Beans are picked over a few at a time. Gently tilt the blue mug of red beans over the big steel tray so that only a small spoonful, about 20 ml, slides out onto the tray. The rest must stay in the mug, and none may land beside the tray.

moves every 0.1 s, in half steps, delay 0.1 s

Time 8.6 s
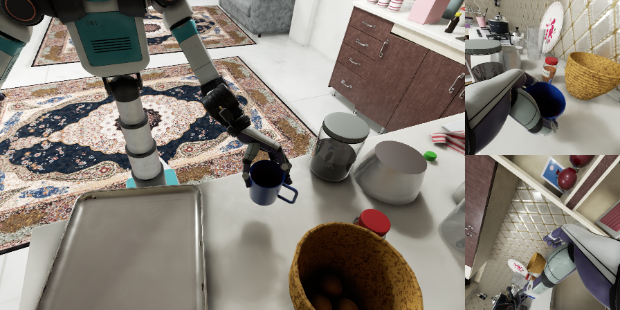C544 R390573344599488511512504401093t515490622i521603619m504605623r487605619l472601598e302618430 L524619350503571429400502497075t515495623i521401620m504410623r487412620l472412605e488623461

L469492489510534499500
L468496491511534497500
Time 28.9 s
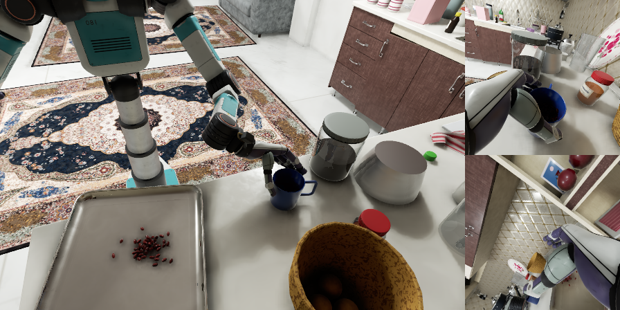C544 R389573346599488511512504401093t515490622i521603619m504605623r487605619l472601598e301617431 L541630361548564440422500438093t515510622i521396619m504395623r487394620l472398598e495616457

L488422521e510474474
R497498505 L486420520e511472472
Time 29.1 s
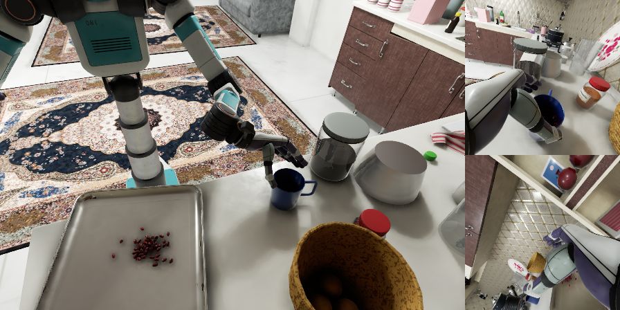C544 R390573345599488511512504401093t515490622i521603619m504605623r487605619l472601598e301617430 L540622363548564440422501438093t515510622i521396619m504395623r487394620l472398598e496615457

L486422517e506472469
L486424517e505472466
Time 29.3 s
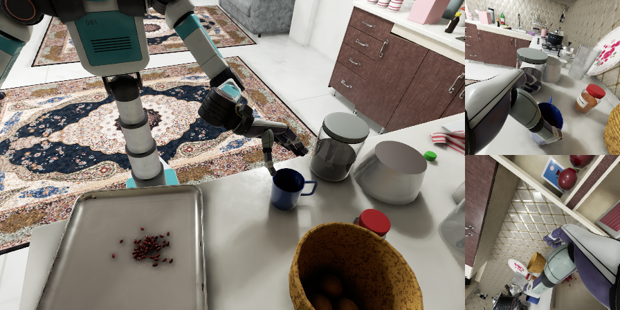C544 R390573345599488511512504401093t515490622i521603619m504605623r487605619l472601598e301617430 L539613365548564440422500438093t515510622i521396619m504395623r487394620l472398598e498613457

L486430517
L487440515
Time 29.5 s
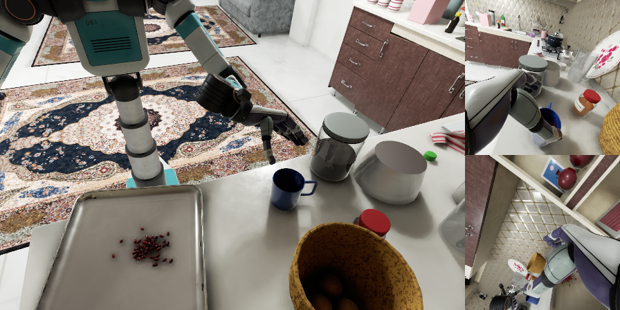C544 R390573345599488511512504401093t515490622i521603619m504605623r487605619l472601598e301617430 L537605366548564440422501438093t515510622i521396619m504395623r487394620l472398598e499610456

L493458512
L496472511
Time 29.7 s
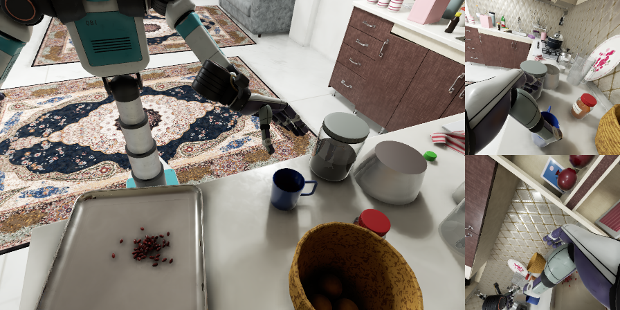C544 R390573345599488511512504401093t515490622i521603619m504605623r487605619l472601598e301617430 L536598367548564440422501438093t515510622i521396619m504395623r487394620l472398598e500609454

L497486510
R494498506 L495492509
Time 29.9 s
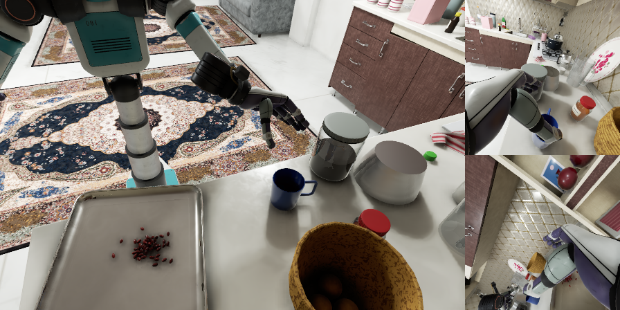C544 R390573345599488512512504401093t515490622i521603619m504605623r487605619l472601598e302617430 L536595368548564440422501438093t515510622i521396619m504395623r487394620l472398598e501608454

L496498502
R497500498 L498500496
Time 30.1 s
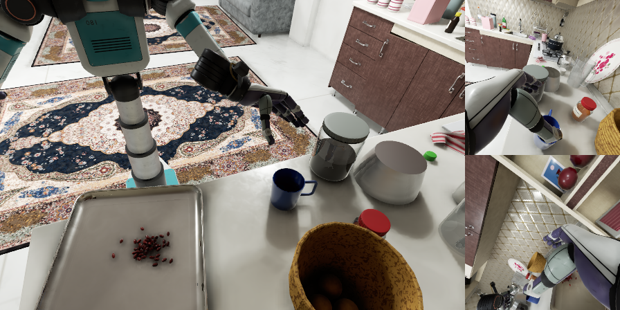C544 R390573346599488512512504401093t515490622i521603619m504605623r487605619l472601598e301617430 L535595369548564440422501438093t515510622i521396619m504395623r487394620l472398598e501608454

hold
hold
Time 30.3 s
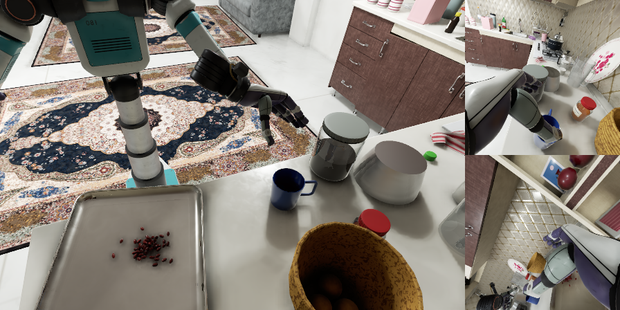C544 R390573345599488511512504401093t515490622i521603619m504605623r487605619l472601598e301617430 L535595369548564440422501438093t515510622i521396619m504395623r487394620l472398598e501608454

L498498503
R499498502 L502500501
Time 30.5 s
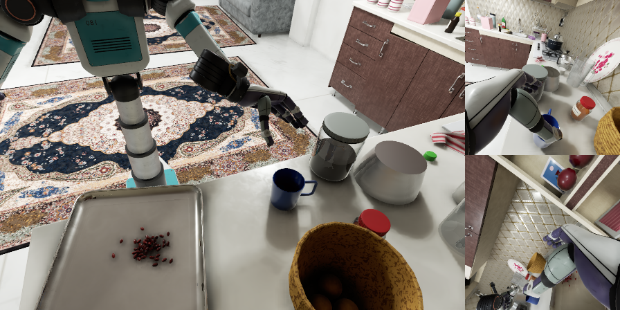C544 R389573345599488511512504401093t515490622i521603619m504605623r487605619l472601598e301617430 L535595369548564440422501438093t515510622i521396619m504395623r487394620l472398598e501608454

hold
R498498503
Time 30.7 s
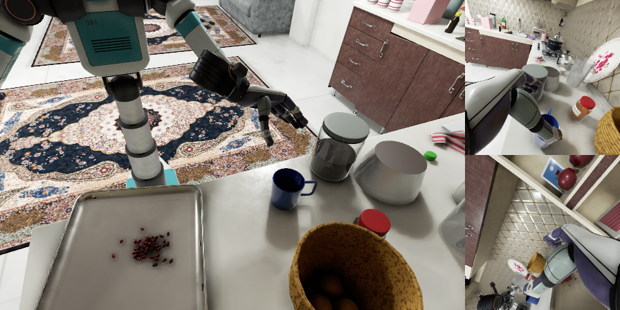C544 R390573345599488511512504401093t515490622i521603619m504605623r487605619l472601598e301617430 L535595368548564440422501438093t515510622i521396619m504395623r487394620l472398598e500608453

L499496506
hold
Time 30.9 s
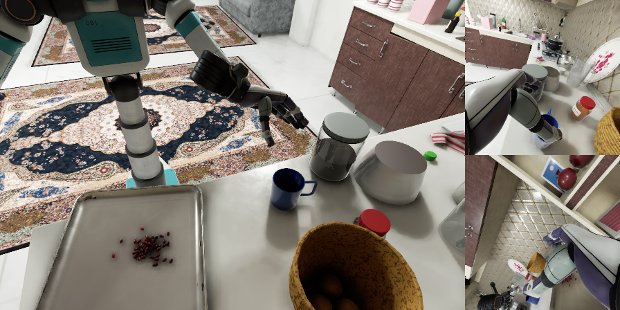C544 R390573345599488511512504401093t515490622i521603619m504605623r487605619l472601598e301617430 L535595369548564440422501438093t515510622i521396619m504395623r487394620l472398598e501608453

hold
hold
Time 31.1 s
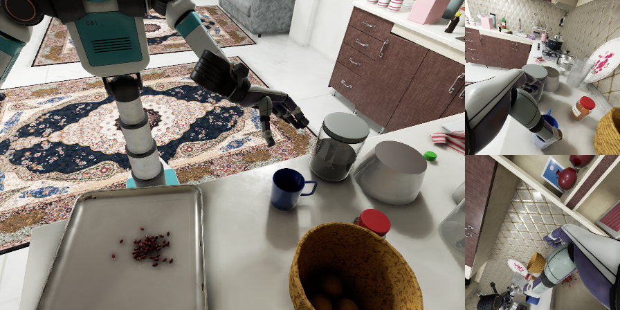C544 R390573344599488511512504401093t515490622i521603619m504605623r487605619l472601598e302617430 L535595368548564440422501438093t515510622i521396619m504395623r487394620l472398598e501608453

hold
R498498508 L500498509
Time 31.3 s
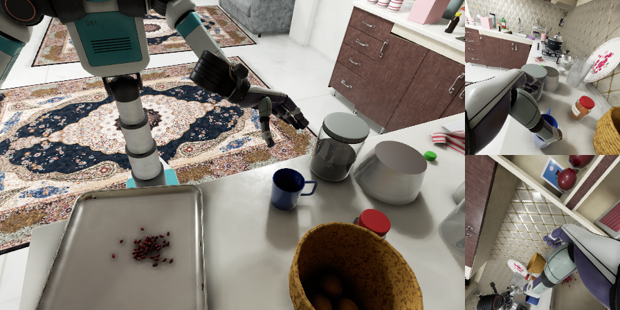C544 R389573344599488511512504401093t515490622i521603619m504605623r487605619l472601598e301617430 L535595368548564440422501438093t515510622i521396619m504395623r487394620l472398598e501608453

R500500504
R501500503
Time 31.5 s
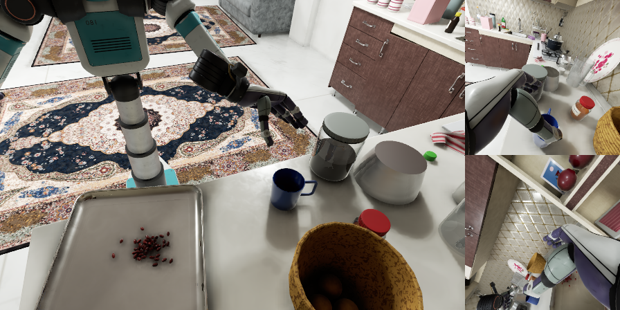C544 R389573345599488511512504401093t515490622i521603619m504605623r487605619l472601598e301617430 L535595368548564440422501438093t515510622i521396619m504395623r487394620l472398598e501608453

R499498502
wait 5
L499498502
L498498503
hold
hold
R495498504
L498498499
L497498501
done
